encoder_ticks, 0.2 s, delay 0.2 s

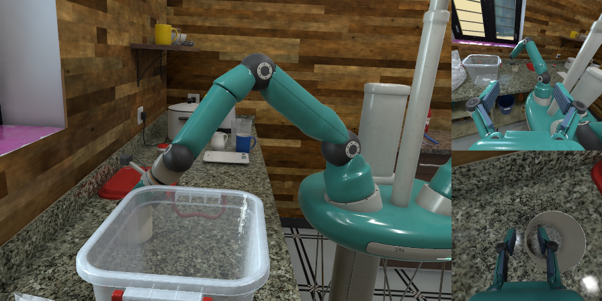R joints 66 28 95 -89 29 -67, 205 -782 906, -16 -64 -75, -97 23 0, 42. L joints 7 8 98 58 107 77, 346 116 1313, -33 -94 -9, -94 31 12, 96. Torso joints 563. Camera 1020 -512 1324, -96 -1 -27, -3 100 5
2801,2371,3132,1033,2381,1281,42,2123,2135,3160,2705,3269,2927,96,563

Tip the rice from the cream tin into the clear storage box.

2803,2370,3131,1038,2375,1277,0,2123,2135,3160,2705,3269,2927,96,563
